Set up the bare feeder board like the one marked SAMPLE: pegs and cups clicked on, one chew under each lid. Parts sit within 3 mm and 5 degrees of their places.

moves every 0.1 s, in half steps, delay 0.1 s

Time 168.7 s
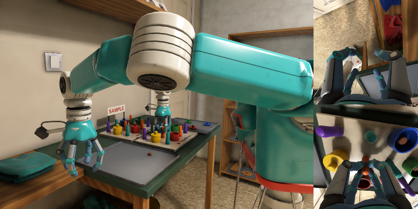C509 R508577509502600501593498537009t500489621i511500622m500510622r489500622e567512548 L451565378500600499400500506060t500537623i537500623m500463623r463500623e503495329

hold
R502492499t500526480i463500465m500464466r538500464
R502494499t500510494i484500491m500485491r516500491
Rt500499500i501500500m500501500r499500500
Rt500498500i502500500m500502500r498500500
R502494499t500497500i502500500m500502500r498500500
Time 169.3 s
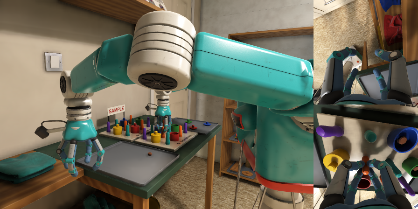C509 R508577509502600501593498537013t500487622i513500623m500512623r488500623e567512548 L451564377500600499400500506060t500537623i537500623m500463623r463500623e503495329

R502490499t500497499i503500499m500503499r497500499
R502476499t500491500i509500499m500509499r490500499
R502460499t500493501m500509500r491500500
R498442486500502500500i506500501m500507501
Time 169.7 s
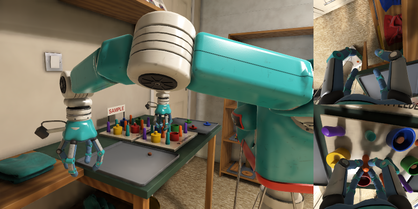C509 R508572508502600501593498537027t500479622i520500622m500519622r481500622e567510548 L451564377500600499400500506060t500537623i537500623m500463623r463500623e503495329

R494432468i502500501m500502501r499500501
R485446442500504500500t500505498i489500496m500490496r511500496
R478472422t500501501i498500500m500499500r501500500
R476500410500504500500t500508497i487500494m500487494r513500494
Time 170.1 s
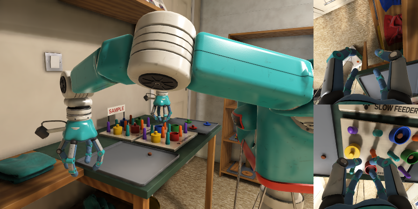C509 R505563500502600501594498535025t500480622i518500622m500518621r483500622e563507545 L451564377500600499400500506060t500537623i537500623m500463623r463500623e503495329

R476516410498506501500t500499502i504500502m500504502r496500502e440510451
R477528412500506503500r496500502
R477534414500504503500t500496502
R477540414500504500500
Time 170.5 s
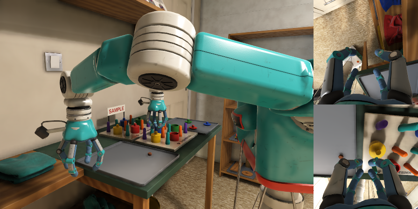C509 R499568478501600501595499532026t500480623i519500623m500519622r481500623e547510532 L451564377500600499400500506060t500537623i537500623m500463623r463500623e503495329

R477542417500506500500
R482538426498506501500
R486532441500504503500
R491522458500504503500
